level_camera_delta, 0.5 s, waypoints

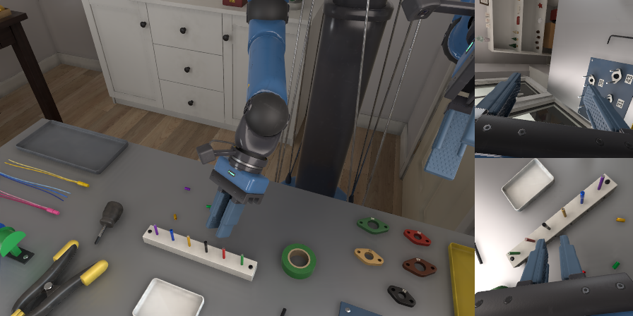R -31 503 372, -37 81 -45, -65 12 75, 20. L 208 199 232, -43 58 -69, 25 81 52, 94. Camera 557, 0 67 74, 100 0 0

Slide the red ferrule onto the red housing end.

R506499522527520443500 L500500500
